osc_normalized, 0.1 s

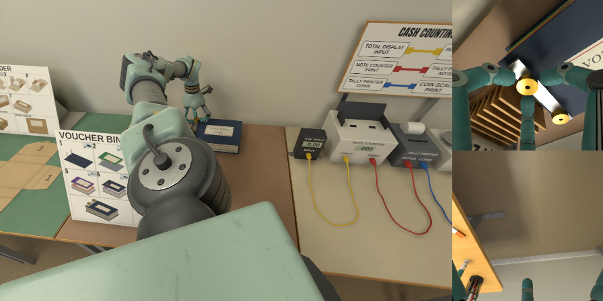R 245 -707 199, 0 0 -100, 90 44 0, 142, tips 0 -101 134, 88 51 134, -88 50 134. L 148 795 68, 0 -1 -100, 83 -56 0, 32, tips 0 24 133, 21 -12 133, -20 -12 132. Base. Head 72 47. Camera 47 76 644, 21 64 -74, 95 -32 0

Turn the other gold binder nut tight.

[0.000, 0.000, 0.000, 0.000, 0.000, 0.000, -1.00, 0.000, 0.000, 0.000, 0.000, 0.000, 0.000, 0.000, 0.000, 0.000, 0.000, 0.000, 0.000, -0.006, 0.000, 0.335, 0.55, 0.000, 0.000, 0.000, 0.000, 0.000, 0.000, 0.000, 0.000, 0.000, 0.000, 0.000, 0.000, 0.000, 0.000]
